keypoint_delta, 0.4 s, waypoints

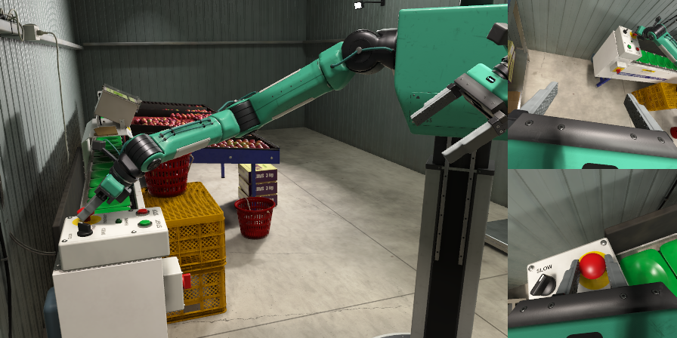R -419 386 1016, -72 68 -9, -12 0 99, 40. L 282 136 679, -76 63 13, -8 -30 95, 110. Camera 1316, 0 27 96, 100 1 0

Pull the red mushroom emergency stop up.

R500489500498499511500499491 L500500500500500500500500500
